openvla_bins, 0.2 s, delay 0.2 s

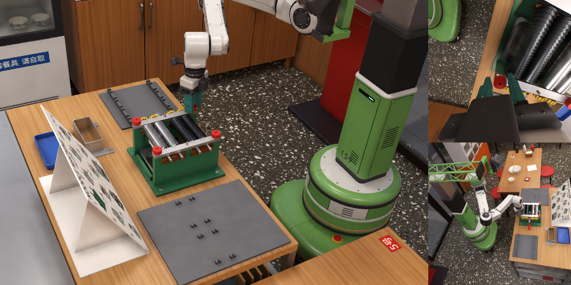R -70 -120 1750, -6 79 61, -51 50 -70, 36. Base. Camera 1953, 6 -79 -61

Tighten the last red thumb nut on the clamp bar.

128 128 128 128 128 128 0 128 128 128
